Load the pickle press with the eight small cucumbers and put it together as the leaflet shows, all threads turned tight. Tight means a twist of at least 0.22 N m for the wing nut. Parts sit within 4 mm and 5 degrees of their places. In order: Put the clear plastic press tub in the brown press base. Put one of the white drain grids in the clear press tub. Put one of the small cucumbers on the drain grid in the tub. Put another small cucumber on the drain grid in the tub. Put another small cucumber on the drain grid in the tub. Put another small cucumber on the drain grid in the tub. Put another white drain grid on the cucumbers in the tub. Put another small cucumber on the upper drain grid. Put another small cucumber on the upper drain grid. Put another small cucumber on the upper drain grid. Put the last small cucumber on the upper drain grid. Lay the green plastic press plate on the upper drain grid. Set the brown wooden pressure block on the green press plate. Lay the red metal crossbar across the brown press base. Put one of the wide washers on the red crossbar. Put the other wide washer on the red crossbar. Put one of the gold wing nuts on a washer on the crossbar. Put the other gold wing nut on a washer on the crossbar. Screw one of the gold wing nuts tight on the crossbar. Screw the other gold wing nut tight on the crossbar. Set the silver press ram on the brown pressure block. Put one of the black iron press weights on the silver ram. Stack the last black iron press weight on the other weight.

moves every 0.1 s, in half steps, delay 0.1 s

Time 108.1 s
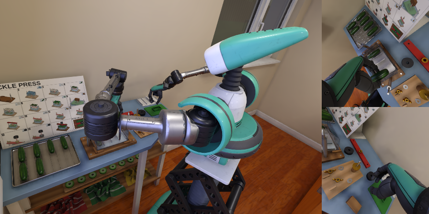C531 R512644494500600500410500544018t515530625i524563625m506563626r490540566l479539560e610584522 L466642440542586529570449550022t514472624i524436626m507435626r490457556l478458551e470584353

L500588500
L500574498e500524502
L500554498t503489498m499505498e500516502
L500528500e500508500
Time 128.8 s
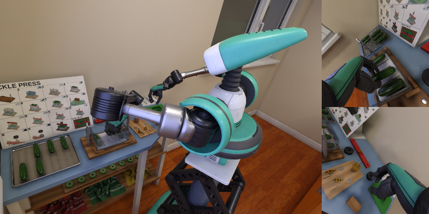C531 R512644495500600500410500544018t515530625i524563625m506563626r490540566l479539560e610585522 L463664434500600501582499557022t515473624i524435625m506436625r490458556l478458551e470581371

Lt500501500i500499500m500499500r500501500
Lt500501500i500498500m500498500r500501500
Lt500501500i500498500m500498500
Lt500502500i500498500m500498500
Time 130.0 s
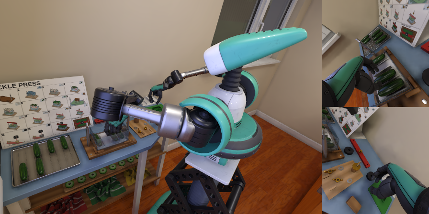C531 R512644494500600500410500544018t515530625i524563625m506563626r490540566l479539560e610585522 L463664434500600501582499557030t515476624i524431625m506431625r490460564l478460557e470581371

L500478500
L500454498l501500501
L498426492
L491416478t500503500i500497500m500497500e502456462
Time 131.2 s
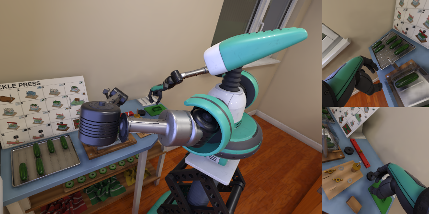C531 R512644495500600500410500544018t515530625i524563625m506563626r490540566l479539560e610585522 L444649402500600501581499558038t515480624i524427625m506427626r490460566l478461560e475576334

L411508441498498500500
L407506447
L407506451
L407506451
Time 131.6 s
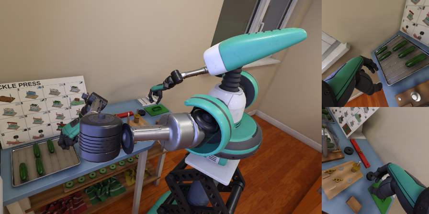C531 R512644494500600500410500544018t515530625i524563625m506563626r490540566l479539560e610585523 L426651391501600501581499559038t515480624i524427625m506427626r490460566l478461560e477578329

L405504451500498502500e496500506
L405506453e493498516
L405510455500498502500
L409516455
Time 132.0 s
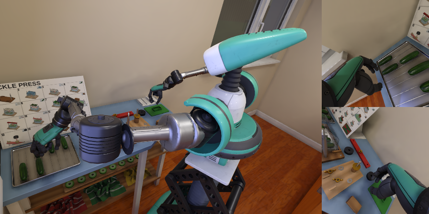C531 R512644494500600500410500544018t515530625i524563625m506563626r490540566l479539560e610585523 L406652381501600500580499560038t515480624i524427625m506427626r490460566l478461560e476579330

L426538464
L445560475
L469562488
L490550497
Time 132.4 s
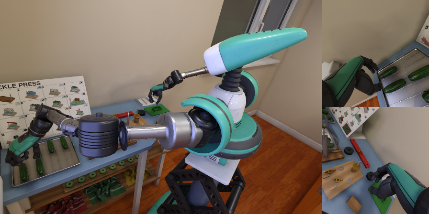C531 R512644494500600500410500544018t515530625i524563625m506563626r490540566l479539560e610585522 L389662372501600500580499560038t515480624i524427625m506427626r490460566l478461560e473584338

L498528502
hold
hold
L502500502
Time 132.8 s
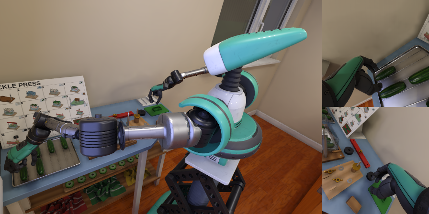C531 R512644494500600500410500544018t515530625i524563625m506563626r490540566l479539560e610585522 L388667372500600500580500560038t515480624i524427625m506427626r490460566l478461560e472586339

hold
hold
L494510496500502500500
L489522491500504500500
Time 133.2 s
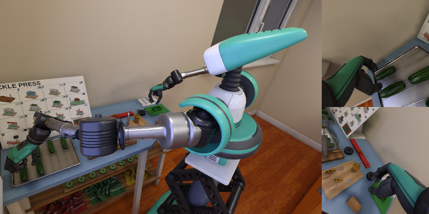C531 R512644494500600500410500544018t515530625i524563625m506563626r490540566l479539560e610585522 L388667372500600500580500560038t515480624i524427625m506427626r490460566l478461560e472586339

L487532489500504500500e497510514
L489534491500504500500
L494532494
L500526498
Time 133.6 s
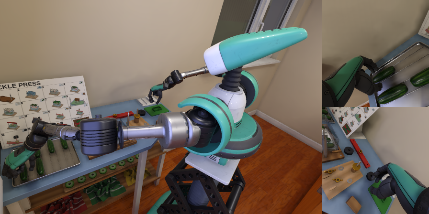C531 R512644494500600500410500544018t515530625i524563625m506563626r490540566l479539560e610585522 L386674370500600500582500558038t515480624i524427625m506427626r490460566l478461560e472588342

L500514500
hold
hold
Lt500496500i500502500m500503500
Lt500494500i500504500m500505500
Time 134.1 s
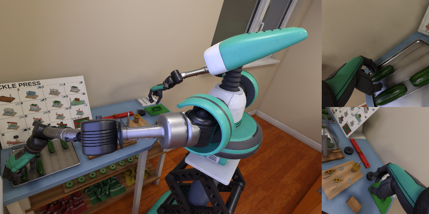C531 R512644494500600500410500544018t515530625i524563625m506563626r490540566l479539560e610585522 L385677370500600500582500558038t515480624i524427625m506427626r490460566l478461560e471590343

Lt500494500m500505500
Lt500495500i500504500m500506500
Lt500496500i500504500m500506500
Lt500496500i500504500m500506500
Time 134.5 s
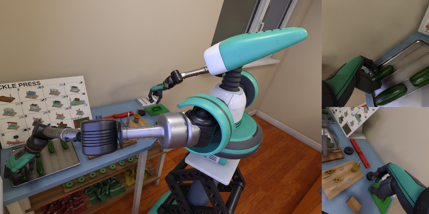C531 R512644494500600500410500544018t515530625i524563625m506563626r490540566l479539560e610585522 L385677370500600500582500558027t515474624i524431625m506433626r490460566l478461560e471590343

Lt500501499i500504500m500500499
Lt500497499i499500500m500502499
Lt500492498i499501499m500504498r500500499l500500499
Lt501487497i499502499m500506498r500500497l501500497
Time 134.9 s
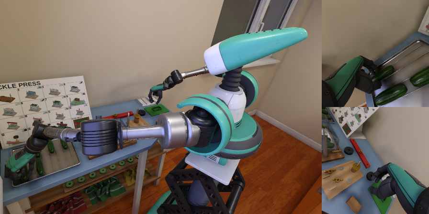C531 R512644494500600500410500544018t515530625i524563625m506563626r490540566l479539560e610585522 L385677370500600500582500558025t515474624i523434625m506435626r490460566l478461560e471590343

Li500504499m500506498
Lt501490498r500500497l501499497
Lt500491498m500507498r500500497l501499497
hold
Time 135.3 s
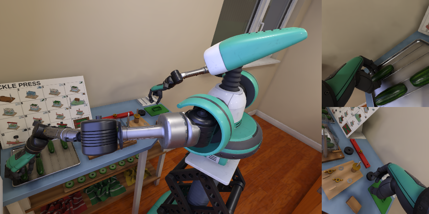C531 R512644494500600500410500544018t515530625i524563625m506563626r490540566l479539560e610585522 L385677370500600500582500558022t515472624i524434625m506435626r490460563l479461557e471590343

Lr500500497l500500498
L502494500
L502476500r500499497l500500498
L500452500
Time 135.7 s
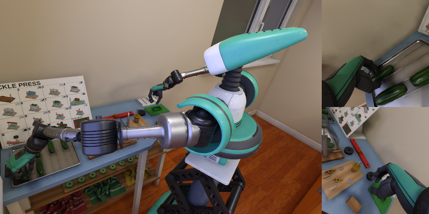C531 R512644494500600500410500544018t515530625i524563625m506563626r490540566l479539560e610585522 L386676370500600500582500558022t515472624i524434625m507435626r490460559l479460554e472590343

L500428500
L502414500r500499498l500499499
L504408502
L506408506
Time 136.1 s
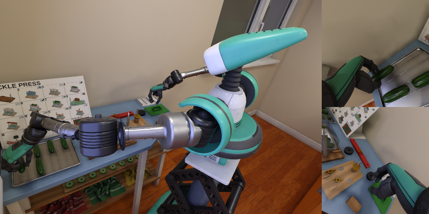C531 R512644494500600500410500544018t515530625i524563625m506563626r490540566l479539560e610585522 L386663370500600500582500558022t515472624i524434625m507435626r490459557l479460552e473585338

L515410513r499499499l500499499
L527416523500500498500
L544424538498500496500e505470490
L559434549494502494500e506472500
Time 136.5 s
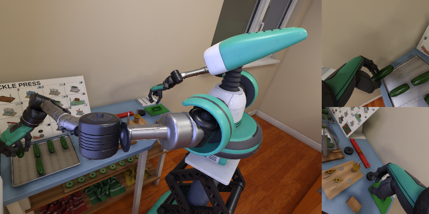C531 R512644494500600500410500544018t515530625i524563625m506563626r490540566l479539560e610585522 L389643373500600500582500558022t515472624i524434625m507435626r490458556l478458551e475579333

L571452560492502494500e502474506
L580468568492502494500
L584478571494502492500
L584484573494502492500
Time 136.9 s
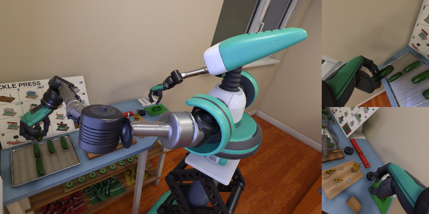C531 R512644495500600500410500544018t515530625i524563625m506563626r490540566l479539560e610585523 L406632386503600495582500557022t515472624i524434625m507435626r490458556l478458551e475573334

L584486573494502494500e490484537
L586488573494502494500e490480543
L586486573494502492500e491482547
L586488573492500492500e491482555
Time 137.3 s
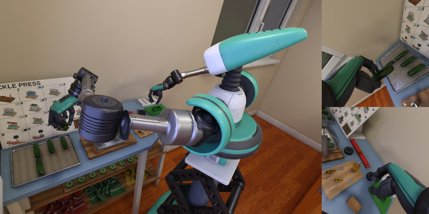C531 R512644494500600500410500544018t515530625i524563625m506563626r490540566l479539560e610585522 L422629399506599491583500556022t515472624i524434625m507435626r490458556l478458551e474570340

L586488573494500494500e491484561
L586488573494502494500e498472564
L586498573492502492500e502466576
L582514572492502492500e509462586
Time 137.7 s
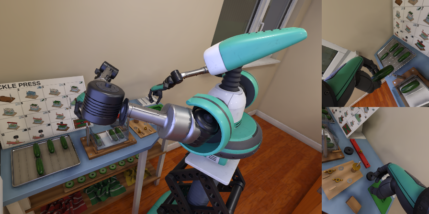C531 R512644494500600500410500544018t515530625i524563625m506563626r490540566l479539560e610585522 L440626414510598485584500555022t515472624i524434625m507435626r490458556l478458551e473566352

L566538562494502492500e506484578
L549560547e499514560
L526582529e494532542
L507588514500500500500
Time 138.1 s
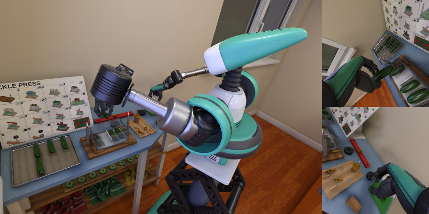C531 R512644495500600500410500544018t515530625i524563625m506563626r490540566l479539560e610585522 L455634427514597480584499554022t515472624i524434625m507435626r490458556l478458551e473563368

L496592504
L492588500
L490572499
L492554498
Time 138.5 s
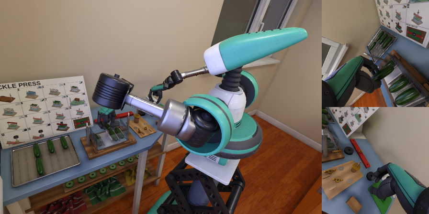C531 R512644494500600500410500544018t515530625i524563625m506563626r490540566l479539560e610585522 L455655429514597480584499554022t515472624i524434625m507435626r490458556l478458551e472574375

L496528498
hold
hold
L502498500
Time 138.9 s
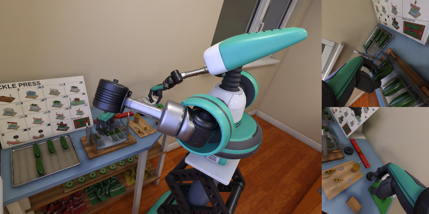C531 R512644494500600500410500544018t515530625i524563625m506563626r490540566l479539560e610585522 L454661429514597480584499554022t515472624i524434625m507435626r490458556l478458551e472576375

hold
hold
hold
L500510498
L500520498502500500500
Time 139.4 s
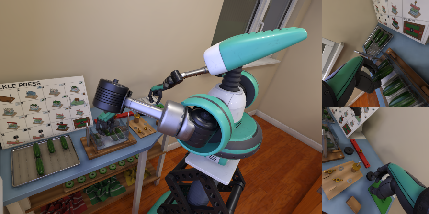C531 R512644495500600500410500544018t515530625i524563625m506563626r490540566l479539560e610585522 L454661429514597480584499554022t515472624i524434625m507435626r490458556l478458551e472576375

L500524498
L498522500
L500514500
Lt501493498i500503499m499505498
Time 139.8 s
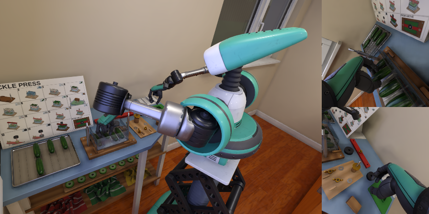C531 R512644494500600500410500544018t515530625i524563625m506563626r490540566l479539560e610585522 L454666429514597481584499554022t515472624i524434625m507435626r490458556l478458551e471579376

Lt500498500i500501500m500502500
Lt500501500i500499500m500499500
L500500500t500501500i500498500m500498500
Lt500501500i500498500m500498500
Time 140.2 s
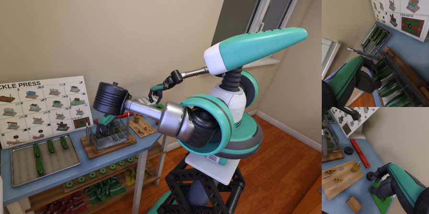C531 R512644494500600500410500544018t515530625i524563625m506563626r490540566l479539560e610585522 L454666429514597481584499554025t515474624i524433625m507434626r490458556l478458551e471579376

Lt500502500i500498500m500498500
Lt500501500i500499500m500498500
Lt500501500m500497499r500502503l500501501
Lm500498499r500502506l501502505
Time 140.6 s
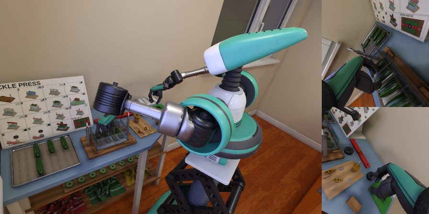C531 R512644495500600500410500544018t515530625i524563625m506563626r490540566l479539560e610585522 L454666429514597481584499554028t515475624i524431625m507432626r490458556l478458551e471579376

Lr500501505l500501504
Li500499500r500500503l500500504
Lm500501500r500500502l501501504
Lr500500502
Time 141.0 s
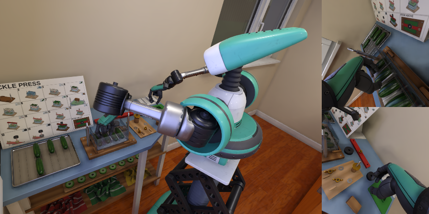C531 R512644494500600500410500544018t515530625i524563625m506563626r490540566l479539560e610585522 L454666429514597481584499554030t515475624i524431625m507430625r490459561l478460556e471579376

L500496500r500500502l501501503
L500478500r500500502
L500454500r500500502
L502432500r500500502
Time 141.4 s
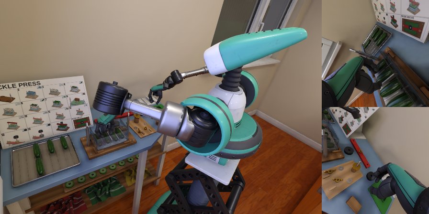C531 R512644495500600500410500544018t515530625i524563625m506563626r490540566l479539560e610585522 L454663429514597481584499554029t515475624i524431625m506431625r490460564l479461559e471578375

L502418498
L500412498
L500410500e507458486
L500410500e509456487
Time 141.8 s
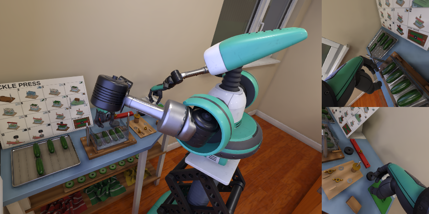C531 R512644494500600500410500544018t515530625i524563625m506563626r490540566l479539560e610585522 L454643429514597481584499554029t515475624i524431625m506431625r490460566l479461560e472569370

L500414500e509460487
L500428500e512460493
L502448500e514460499
L502472500e510474501
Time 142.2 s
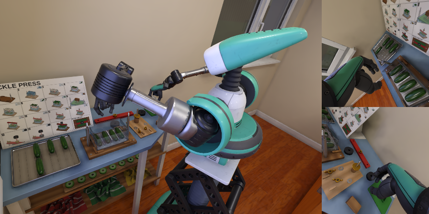C531 R512644494500600500410500544018t515530625i524563625m506563626r490540566l479539560e610585522 L454629429514597481584499554029t515475624i524431625m506431625r490460566l479461560e474562368

hold
hold
hold
hold
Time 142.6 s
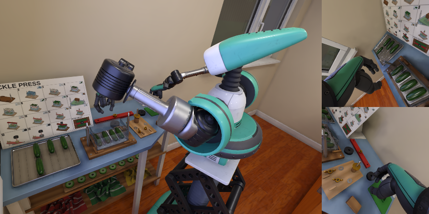C531 R512644494500600500410500544018t515530625i524563625m506563626r490540566l479539560e610585522 L454626429514597481584499554029t515475624i524431625m506431625r490460566l479461560e475559369

L500500500
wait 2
B500499497
B499498490
B497496479
B496494467
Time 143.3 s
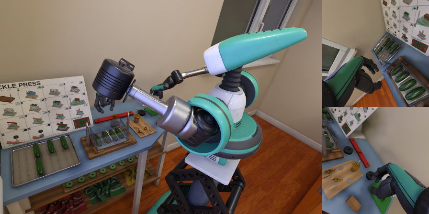C531 R513644495500600500411500545018t515530625i524563625m506563626r490540566l479539560e612585522 L455627430514597481585499553029t515475624i524431625m506431625r490460566l479461560e475559370

B495492455
B494490446
B493488438
B492487432
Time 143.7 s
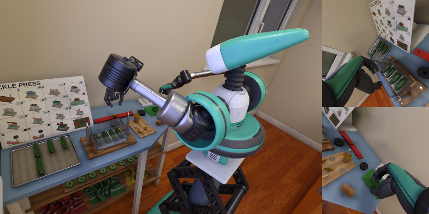C531 R529644505500600500417500556018t515530625i524563625m506563626r490540566l479539560e631585519 L463626448511597479591499542029t515475624i524431625m506431625r490460566l479461560e476559385

B491486427
B491486423
B491486421
B490486422
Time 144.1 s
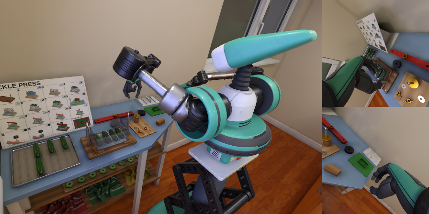C531 R564644517500600500433500575018t515530625i524563625m506563626r490540566l479539560e670585504 L486626478505597477598499518029t515475624i524431625m506431625r490460566l479461560e484559418

B490486424
B491487428
B493488433
B494489440
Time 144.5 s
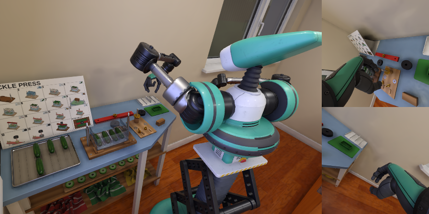C531 R594644520500600500449500586018t515530625i524563625m506563626r490540566l479539560e692585489 L510626497501597476600499499029t515475624i524431625m506431625r490460566l479461560e494559435

B494490449
B495492459
B497494469
B498496480
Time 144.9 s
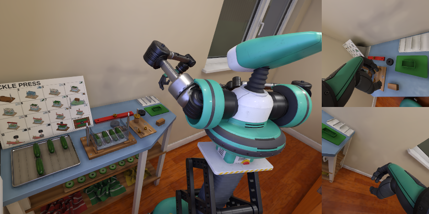C531 R618644519500600500464500593018t515530625i524563625m506563626r490540566l479539560e709585472 L531626509497597476599499483029t515475624i524431625m506431625r490460566l479461560e505559451

hold
hold
hold
hold
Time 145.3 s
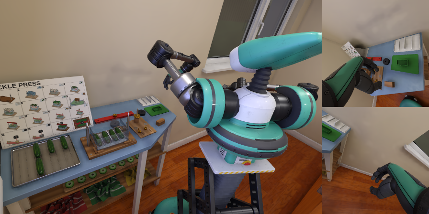C531 R623644518500600500467500594018t515530625i524563625m506563626r490540566l479539560e712585468 L536626511496597477598499479029t515475624i524431625m506431625r490460566l479461560e508559454

hold
hold
L496504504500508500500t500497500i500504500m500504500
L491508511500516500500
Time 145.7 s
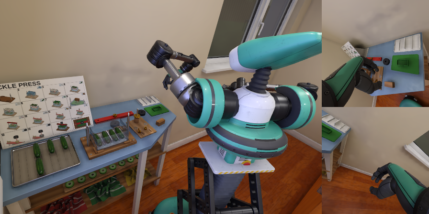C531 R623644518500600500467500594018t515530625i524563625m506563626r490540566l479539560e712585469 L535626511496597477598499479029t515475624i524431625m506431625r490460566l479461560e508559454

L485514517500526500500t500499500i500499500m499500500
L483518523500534502500t500494499i499501500m500502500r500500499l500500499
L481520523500538502500t500499500i500501500m500501500r500500501l501500500
L481520523500538502500t500498500r501500500l500500499
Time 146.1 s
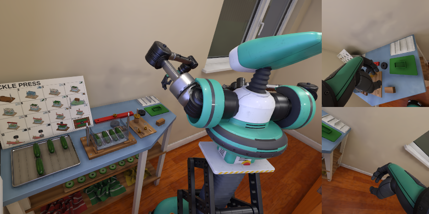C531 R622644518500600500467500594018t515530625i524563625m506563626r490540566l479539560e712585469 L532629515492597477593499462024t515472624i524432625m506434625r490460566l479461560e506560453

L481518523500538502500t500494499i500503500m500503499r500500498l500499498
L481520523500538500500t500501500i500501500m500499500r500501500l500500501e485502487
L481520523500538500500m500499500r500500501l500500501
L479518523500538502500
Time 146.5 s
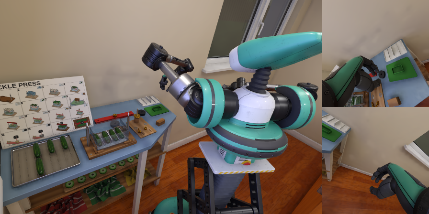C531 R622644518500600500467500594018t515530625i524563625m506563626r490540566l479539560e712585469 L528634520485597480578500437017t515467624i524436625m506436625r490460565l479461558e503561450

L481518525500538502500
L479520523500536500500
L479520523500536500500
L479520523500538502500e473528481
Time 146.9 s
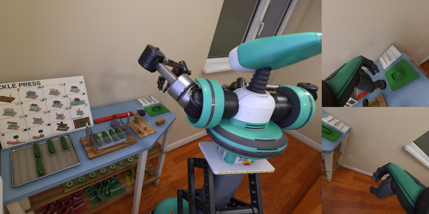C531 R622644518500600500467500594018t515530625i524563625m506563626r490540566l479539560e712585469 L524638526479597485557499418021t515471624i524435625m506435625r490460566l479461560e499564447

L481518523500538502500
L479518523500538500500
L479520523500538500500
L479520523502538500500
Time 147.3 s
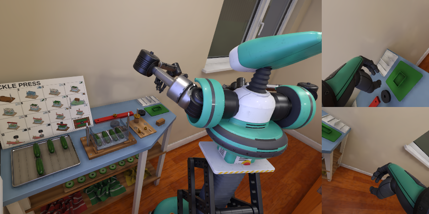C531 R622644518500600500467500594018t515530625i524563625m506563626r490540566l479539560e712585469 L519643532474596491528499404021t515471624i524435625m506435625r490460566l479461560e493570443

L481520521502538500500
L479520521500536502500
L479518523502536502500e487522489
L479518523502538500500e487528489
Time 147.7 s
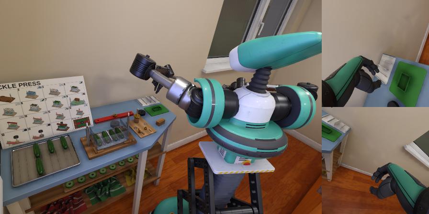C531 R622644518500600500467500594018t515530625i524563625m506563626r490540566l479539560e712585469 L515647536472596498504499400021t515471624i524435625m506435625r490460566l479461560e491572441

L479520521500538500500e492520492
L477516523502538502500
L479520521502538502500
L479522521500538500500
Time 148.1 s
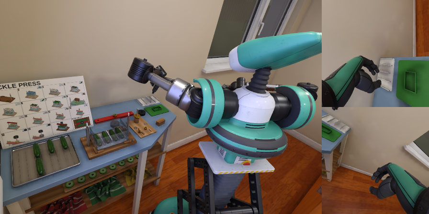C531 R622644518500600500467500594018t515530625i524563625m506563626r490540566l479539560e712585468 L511651542472596507476500403021t515471624i524435625m506435625r490460566l479461560e489576440

L479518525500538500500
L479520523502540502500
L479520521502540502500
L479520521502538502500
